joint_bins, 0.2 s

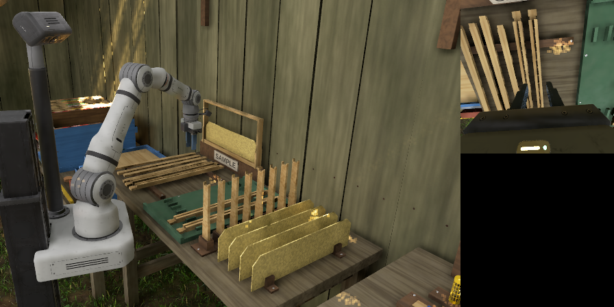R joints -42 31 86 0 63 26, 493 395 160, 0 0 -100, 28 -96 0, 37. Torso joints 400. Base. Camera 65 -1247 748, 33 88 -34, 94 -34 3

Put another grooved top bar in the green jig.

126 126 139 128 119 130 87 128 128 128 128
